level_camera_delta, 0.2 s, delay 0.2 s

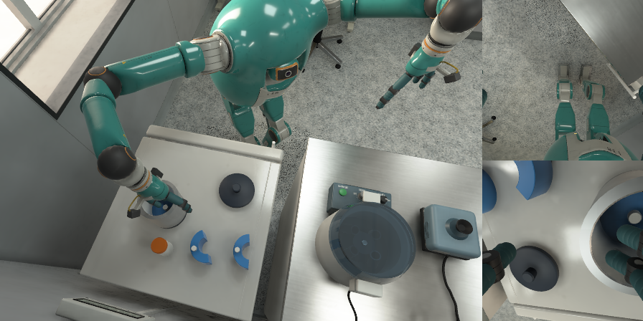R -211 712 216, 27 96 -10, -90 29 33, 80, tips 0 -49 145, 12 53 146, -12 45 146. L 425 586 492, 0 100 0, -85 0 -52, 126, tips 0 75 145, 12 -74 147, -12 -74 147. Base. Camera 878, -3 90 44, 100 3 0

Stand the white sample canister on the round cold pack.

R473513450507461538492t500499500i500491500m500496500 L500500500 B500500500
